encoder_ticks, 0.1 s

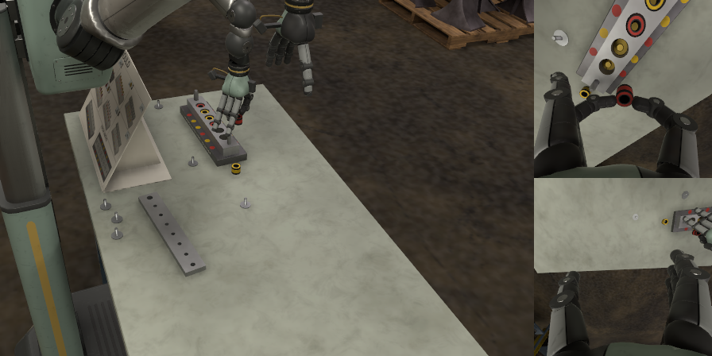R joints -36 138 48 111 -76 35 59, 487 -275 417, 0 0 -100, 0 100 0, 126, tips 0 -75 145, 23 74 147, 0 74 147, -23 74 147. L joints 87 17 -107 94 -72 -5 22, 494 48 115, 0 0 -100, 82 57 0, 19, tips 0 21 129, 23 -85 143, 0 -16 131, -23 -85 142. Torso joints 879. Base. Camera -77 -1306 1008, 36 71 -60, 91 -41 6
1641,3620,2597,3310,1187,2442,2718,126,0,-75,145,23,74,147,0,74,147,-23,74,147,3034,2236,829,3114,1232,1996,2296,19,0,21,129,23,-85,143,0,-16,131,-23,-85,142,879,0,0,2048

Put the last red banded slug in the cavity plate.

1641,3620,2597,3310,1187,2442,2718,126,0,-75,145,23,74,147,0,74,147,-23,74,147,3036,2243,816,3154,1241,1985,2225,4,0,17,127,23,-90,139,0,-9,127,-23,-89,139,879,0,0,2048
